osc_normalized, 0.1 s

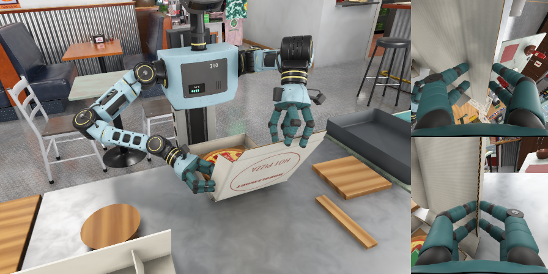R 552 -136 110, 79 54 -29, 50 -84 -19, 0, tips 19 -7 127, 19 6 126, -19 4 126, -19 -9 127. L 672 18 289, 45 -30 -84, 88 1 47, 38, tips 19 29 130, 19 -25 130, -19 -26 130, -19 24 130. Base. Camera 1126 -334 622, -83 26 -50, 33 94 -5

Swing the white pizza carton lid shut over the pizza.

[0.000, 0.000, 0.000, 0.000, 0.000, 0.000, 1.00, 0.000, 0.000, 0.000, 0.000, 0.000, 0.000, 0.000, 0.000, 0.000, 0.000, 0.000, 0.000, -0.008, 0.000, -0.026, 0.000, 0.000, 0.000, 0.19, 0.000, -0.010, -0.004, 0.000, 0.000, 0.000, 0.000, 0.000, 0.000, 0.000, 0.000, 0.000, 0.000, 0.000, 0.000]
